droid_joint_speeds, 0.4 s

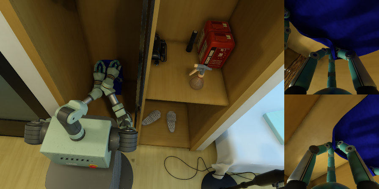R joints 35 -4 -32 86 -33 -60 -37, 721 -66 935, 99 -16 -2, 15 94 -30, 0, tips 0 -5 147, 9 7 149, -6 2 147. L joints 35 3 -41 67 69 48 -92, 721 64 915, 92 2 39, 37 23 -90, 0, tips 0 9 148, 3 -6 147, -7 -3 148. Torso joints 302. Camera -264 -253 2003, 55 -2 -83, 6 -100 6

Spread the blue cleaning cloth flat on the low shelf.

[0.58, -0.21, 0.38, -0.75, 0.65, -0.05, -0.10, 0.68, 0.000, 0.000, 0.000, 0.000, 0.000, 0.000, 0.000, 0.000, 0.000, 0.37, -0.26, 0.41, -0.41, 0.99, -0.37, -0.74, 0.68, 0.000, 0.000, 0.000, 0.000, 0.000, 0.000, 0.000, 0.000, 0.000, -0.002]
